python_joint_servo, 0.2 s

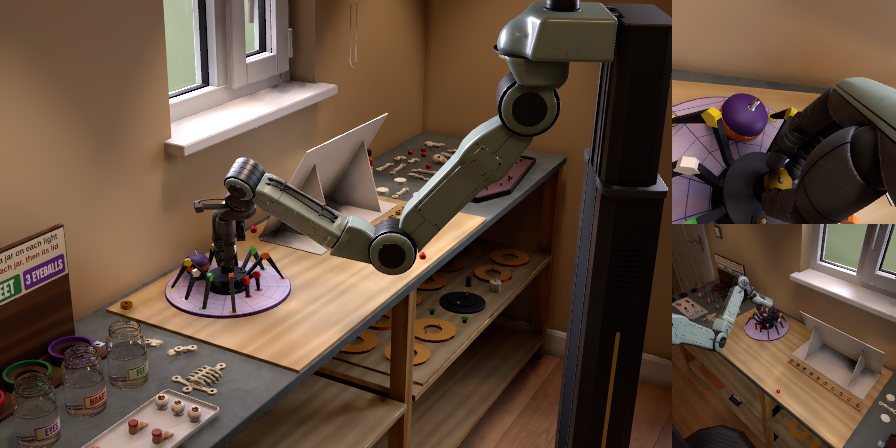R joints 1 33 87 -34 -101 54, 714 -114 90, 1 0 -100, 38 -92 0, 17, tips 19 37 148, 31 72 150, 8 75 150, -13 51 67. Torso joints 548. Base. Camera 280 1857 979, 9 -92 -37, -100 -10 1
arm.servo_j([0.016, 0.573, 1.522, -0.592, -1.756, 0.949])
arm.gripper.move(0.017)
arm.move_thumb(0.019, 0.037, 0.148)
arm.move_index(0.031, 0.072, 0.150)
arm.move_middle(0.008, 0.075, 0.150)
arm.move_ring(-0.013, 0.051, 0.067)
torso.move(0.548)
base.move(0.000, 0.000, 0.000)

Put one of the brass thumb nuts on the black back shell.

arm.servo_j([-0.011, 0.666, 1.350, -0.683, -1.886, 1.247])
arm.gripper.move(0.002)
arm.move_thumb(0.021, 0.048, 0.146)
arm.move_index(0.030, 0.065, 0.148)
arm.move_middle(0.008, 0.068, 0.147)
arm.move_ring(-0.013, 0.051, 0.068)
